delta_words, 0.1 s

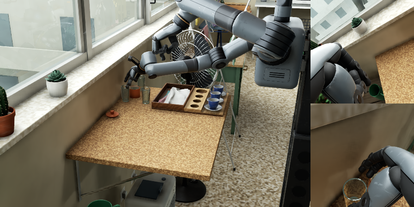R -148 689 1921, -50 87 -4, -8 0 100, 65, tips 17 6 124, 27 87 125, 6 87 124, -13 40 66. L 31 384 1355, 0 100 1, 100 1 -2, 0, tips 23 -44 81, 23 -47 124, 6 -44 75, -13 -40 67. Base. Camera 794, 0 39 92, 100 0 0

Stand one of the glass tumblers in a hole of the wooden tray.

R left 3 down 4 away 1 close 1t500499500i500500500r500500500 L right 0t500500500i500500500m500500501r500501501 B500500500
